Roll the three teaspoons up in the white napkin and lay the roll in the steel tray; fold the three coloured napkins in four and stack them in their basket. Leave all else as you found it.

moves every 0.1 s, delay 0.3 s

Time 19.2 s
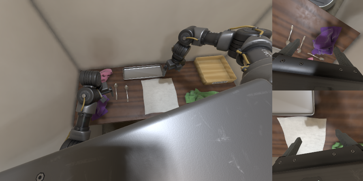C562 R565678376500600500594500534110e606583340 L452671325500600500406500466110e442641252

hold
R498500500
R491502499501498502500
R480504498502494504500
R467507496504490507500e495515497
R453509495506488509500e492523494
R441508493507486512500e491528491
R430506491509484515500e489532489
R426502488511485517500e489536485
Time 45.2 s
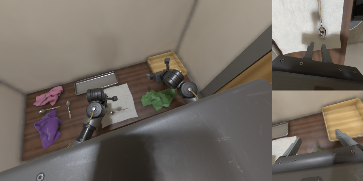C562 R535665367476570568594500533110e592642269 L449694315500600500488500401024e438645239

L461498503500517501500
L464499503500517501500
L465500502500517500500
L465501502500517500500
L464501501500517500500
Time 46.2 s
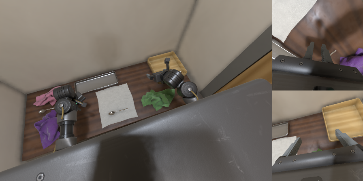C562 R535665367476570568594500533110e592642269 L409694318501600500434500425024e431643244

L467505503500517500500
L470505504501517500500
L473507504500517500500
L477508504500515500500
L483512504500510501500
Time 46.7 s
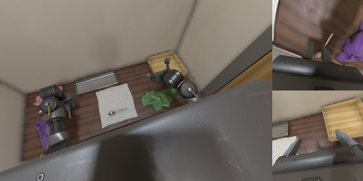C562 R535665367476570568594500533110e592642268 L392696319500600500414500449024e425641249

L490515503500505501500
L496511502
L499504501
hold
hold
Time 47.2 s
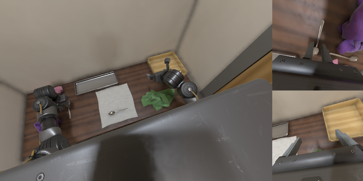C562 R535665367476570568594500533110e593642268 L383702321500600499406500466024e419638253

L500502500
L500505502
L499508503501500500500
L499510503
L500510502
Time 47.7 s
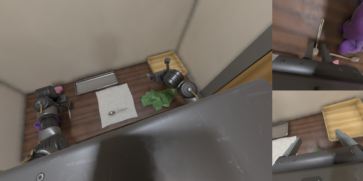C562 R535665367476570568594500533110e592642269 L383703321500600499406500466024e419638253

L500510501
L500509500
L500507500
hold
hold
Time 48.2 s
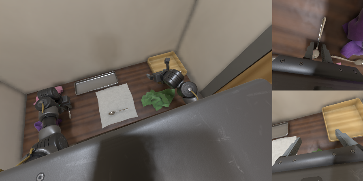C562 R535665367476570568594500533110e592642268 L383708322500600500406500466024e418637254

hold
L500500500500500500476
hold
hold
hold
hold
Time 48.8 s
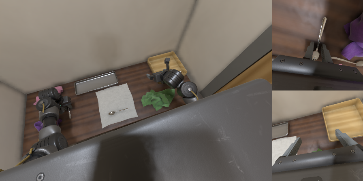C562 R535665367476570568594500533110e592642269 L383709322500600500406500466022e418637255

hold
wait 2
L500491500
L502481500500499500500
L506474500500497500500
L511474500500493500500
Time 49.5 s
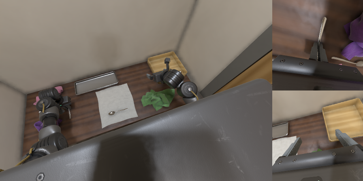C562 R535665367476570568594500533110e592642268 L383709322500600500406500466004e418637254

L515481500500489499500
L519488500500485499500
L523493499500483500500
L528494498499482500500
L531494498499483500500
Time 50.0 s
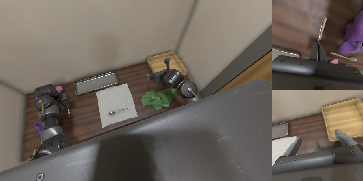C562 R535665367476570568594500533110e592642269 L387698322500600501411501455004e423639252

L535495498500483500500
L537496497500483500500
L539496497500483500500
L539497497500483500500
L540498496500483499500
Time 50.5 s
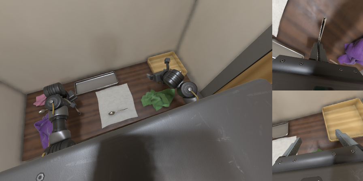C562 R535665367476570568594500533110e592642268 L403695321500600500429500430004e430642247

L540498496500483499500
L539498497500483500500
L538499496500483500500
L536500496500483499500
L536500496500483499500
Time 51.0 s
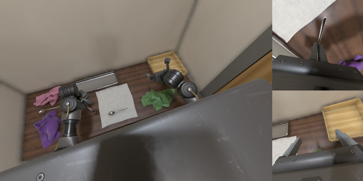C562 R535665367476570568594500533110e592642268 L423693319500600500453500412004e434644243

L536500497500483500500
L536501496500483500500
L538502496500483500500
L539503495500483499500
L538504496500483500500
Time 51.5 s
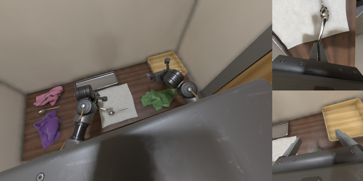C562 R535665367476570568594500533110e592642269 L442693317500600500482500402004e436644241

L535505496500483500500
L531506497500483500500
L526509497500483499500
L520511498500484499500
L513515499500490500500
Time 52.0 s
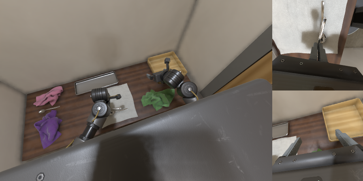C562 R535665367476570568594500533110e592642268 L461695315499600500513500401004e441644243

L506518500
L502514500
hold
hold
hold
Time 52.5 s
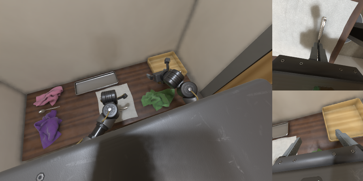C562 R535665367476570568594500533110e592642268 L468703315500600500530500405004e448643243

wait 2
L500501500
L500503500
L501505499
L501505499
L500504500
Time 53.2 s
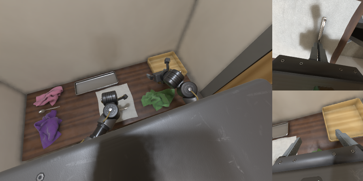C562 R535665367476570568594500533110e592642268 L468704315500600500530500405004e448643243

L500504500
L500504500
L500505500
L500500500
hold
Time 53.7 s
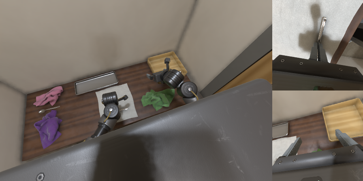C562 R535665367476570568594500533110e592642268 L469706314500600500530500405004e450643242

hold
hold
hold
hold
L500500500500500500518
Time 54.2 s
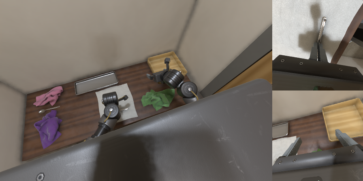C562 R535665367476570568594500533110e592642268 L469706315500600500530500405004e450643243

hold
hold
hold
hold
hold
hold
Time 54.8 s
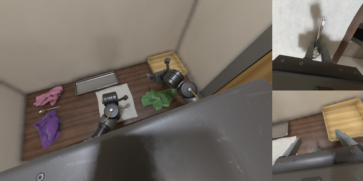C562 R535665367476570568594500533110e592642268 L469706315500600500530500405022e450643243

L499490500
L498481499
L488474501
L476474503
L464479505
L458487506
L454493506
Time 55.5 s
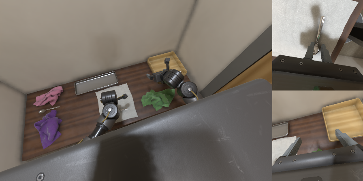C562 R535665367476570568594500533110e592642269 L466698315500600500530500405022e442644244

L454495506
L453496505
L453496506500499500500
L452496506
L453497505
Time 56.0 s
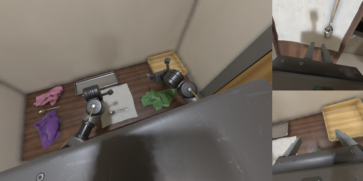C562 R535665367476570568594500533110e592642268 L444692318500600500530500405022e434643244

L454498505
L454499504
L453499504
L453500503
L453500502
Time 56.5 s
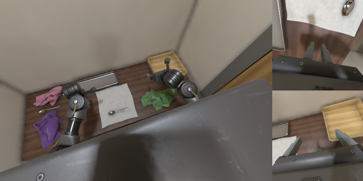C562 R535665367476570568594500533110e592642268 L420691321501600500531500405022e429642247

L453500502
L453500503
L452500503
L452500502
L453500501
